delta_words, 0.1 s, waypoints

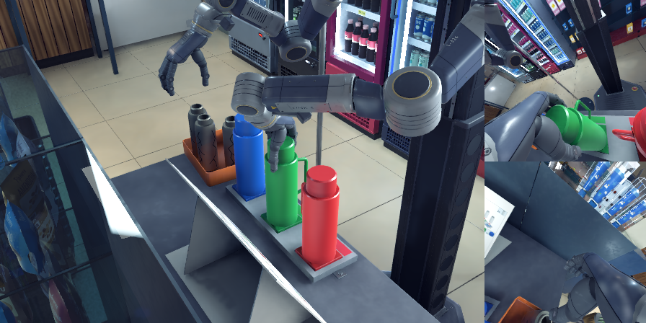R -170 542 1178, 0 100 0, -90 0 -43, 79, tips 15 0 124, 21 93 125, 4 93 125, -12 94 121, -27 92 108. L 57 637 972, 0 100 0, -46 0 -89, 73, tips 15 -1 124, 21 -90 125, 4 -88 126, -12 -84 121, -26 -82 111. Base. Camera 844, -3 55 83, 100 6 0

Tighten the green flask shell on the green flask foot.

R right 1 tipaway 0 close 1t500500500i500499500m499500500r500501501l499503499 L down 2 near 2 tipaway 0 close 19t503450490i500528497m500513498r500500500l499497498 B500500501
